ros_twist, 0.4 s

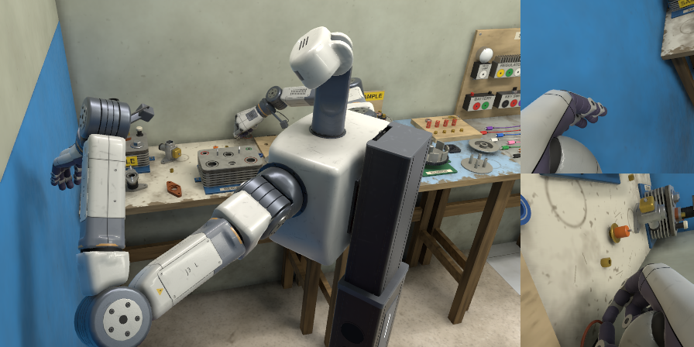R 656 -495 21, 50 -18 -85, 34 94 0, 0, tips 18 39 106, 19 51 107, 6 44 65, -10 42 58, -22 41 52. L 366 389 339, 0 0 -100, -100 4 0, 96, tips 15 12 123, 21 -106 124, 4 -106 125, -13 -107 122, -28 -104 102. Base. Camera -361 863 879, 48 -71 -52, -82 -58 3

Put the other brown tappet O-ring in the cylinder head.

right_twist: {linear: {x: -0.001, y: -0.001, z: 0.008}, angular: {x: 0.00, y: 0.00, z: 0.00}}
right_gripper: {position: 0.000}
right_thumb: {thumb_x: 0.000, thumb_y: 0.000, thumb_z: 0.000}
right_index: {index_x: 0.000, index_y: 0.000, index_z: 0.000}
right_middle: {middle_x: 0.000, middle_y: -0.002, middle_z: 0.003}
right_ring: {ring_x: 0.000, ring_y: 0.000, ring_z: 0.003}
right_little: {little_x: 0.002, little_y: -0.002, little_z: 0.004}
left_twist: {linear: {x: 0.000, y: 0.000, z: 0.000}, angular: {x: 0.00, y: 0.00, z: 0.00}}
left_gripper: {position: 0.096}
left_thumb: {thumb_x: 0.000, thumb_y: 0.000, thumb_z: 0.000}
left_index: {index_x: 0.000, index_y: 0.000, index_z: 0.000}
left_middle: {middle_x: 0.000, middle_y: 0.000, middle_z: 0.000}
left_ring: {ring_x: 0.000, ring_y: 0.000, ring_z: 0.000}
left_little: {little_x: 0.000, little_y: 0.000, little_z: 0.000}
cmd_vel: {linear: {x: 0.000, y: 0.000}, angular: {z: 0.000}}
